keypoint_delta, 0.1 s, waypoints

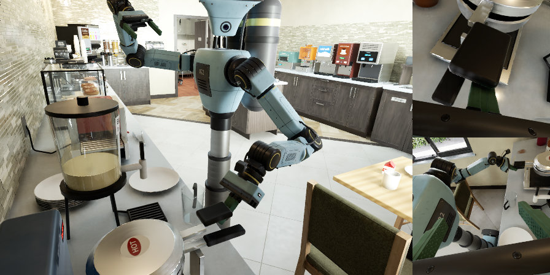R -235 -19 1096, 66 55 -51, -67 13 -73, 110. L 49 439 555, -58 68 -45, -61 0 79, 0. Camera 607, 1 36 93, 100 -2 0

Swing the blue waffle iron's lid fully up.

R500500500 L492440495500502506505502499
